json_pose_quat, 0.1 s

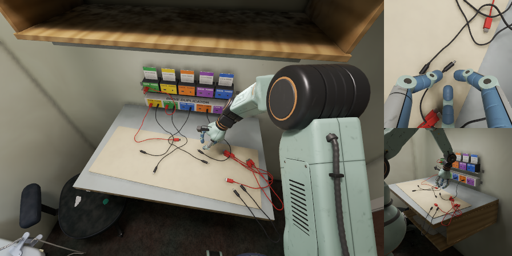R 492 216 907, -6 37 -93, 98 -14 -12, 22, tips 0 -19 147, 17 10 147, -16 10 146. Base. Head 8 50. Camera 46 221 1554, 64 9 -77, 14 -99 0
{"arm": {"position": [0.492, 0.216, 0.907], "rotation": [0.165, -0.747, -0.636, -0.100], "gripper": 0.022, "thumb": [0.000, -0.019, 0.147], "index": [0.017, 0.010, 0.147], "middle": [-0.016, 0.010, 0.146]}, "base": [0.000, 0.000, 0.000], "head": [0.141, 0.871]}

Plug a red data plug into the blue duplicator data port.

{"arm": {"position": [0.490, 0.214, 0.905], "rotation": [0.199, -0.790, -0.570, -0.109], "gripper": 0.023, "index": [0.016, 0.010, 0.147], "middle": [-0.017, 0.010, 0.146]}}
